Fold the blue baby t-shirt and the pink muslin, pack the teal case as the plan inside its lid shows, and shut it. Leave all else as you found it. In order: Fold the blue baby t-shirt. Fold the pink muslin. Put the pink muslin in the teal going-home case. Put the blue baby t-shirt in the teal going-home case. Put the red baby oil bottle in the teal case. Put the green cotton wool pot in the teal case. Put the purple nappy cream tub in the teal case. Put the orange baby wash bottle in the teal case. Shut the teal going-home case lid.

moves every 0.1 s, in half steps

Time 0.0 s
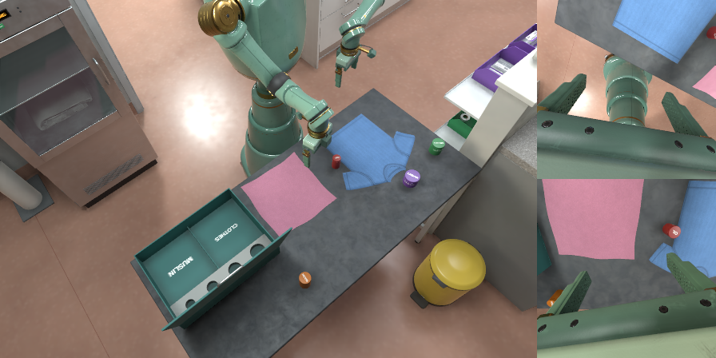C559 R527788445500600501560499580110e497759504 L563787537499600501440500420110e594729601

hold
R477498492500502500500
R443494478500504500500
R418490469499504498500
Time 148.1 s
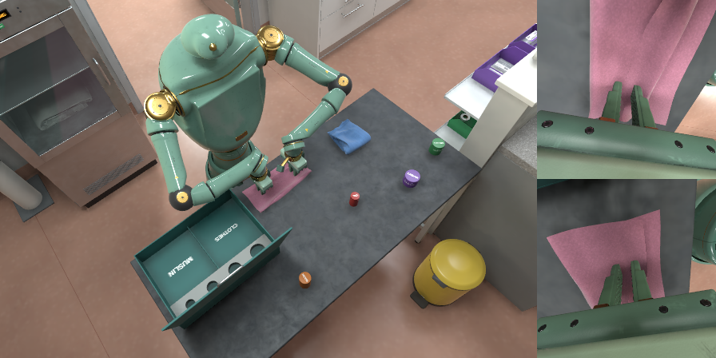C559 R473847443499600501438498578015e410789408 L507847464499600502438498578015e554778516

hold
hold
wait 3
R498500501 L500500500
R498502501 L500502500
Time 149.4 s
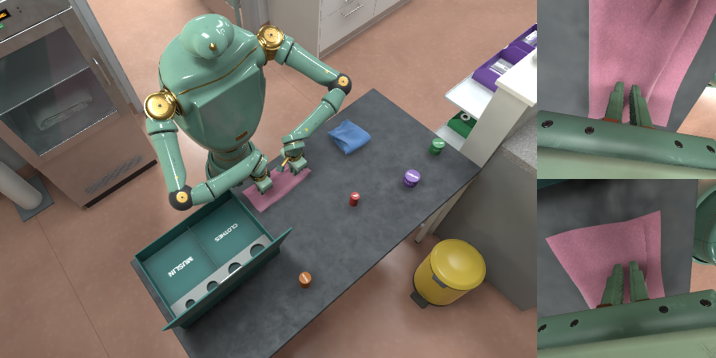C559 R473848443499600501438499578014e410789408 L507848464499600501438499578010e554778516

R497502503 L497502503
R496502506500500500505 L494502507500500500506
R494502507 L493502509
R494502507500500500506 L495502509500500500507
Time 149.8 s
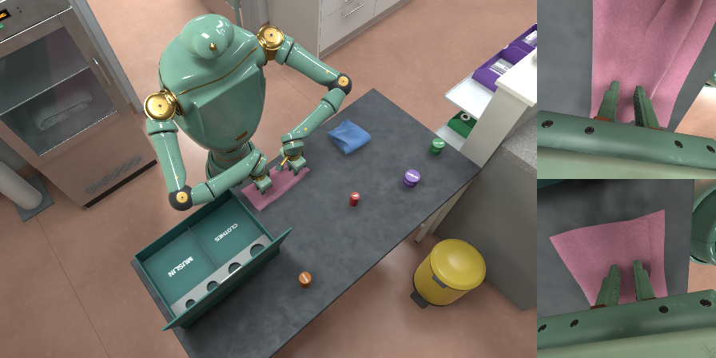C559 R472848444499600501438499578026e410789408 L506848465499600501438499578029e554778517

R493502505 L495502509
R496502506500500500505 L494502507500500500507
R496502506 L492502508
R494502507500500500506 L493502509500500500507
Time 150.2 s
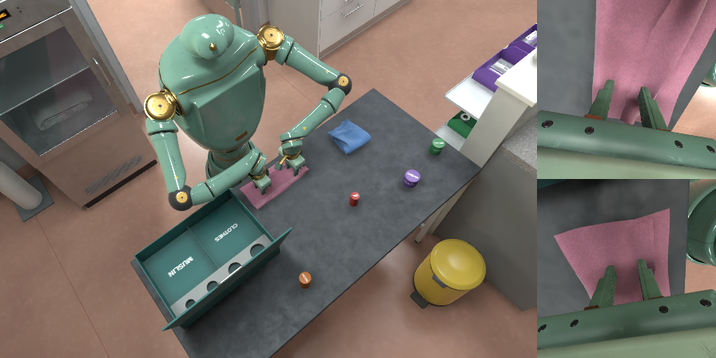C559 R472848444499600501438499578037e410789408 L505848466499600500438499579043e554778517

R494502507 L495504509
R494502507500500500505 L495502509502500499506
R496502506 L495502509
R496502506500500500505 L494502507500500500507
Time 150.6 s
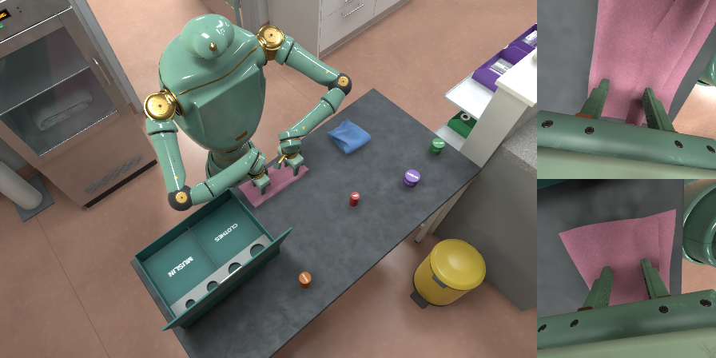C559 R471848445499600501438499578047e409789408 L504848467500600501438499579056e554778517

R494502507 L494502507
R494502507498500501506 L495502509500500500507
R494502507 L495502509
R494502507500498500505 L495502509500498500507
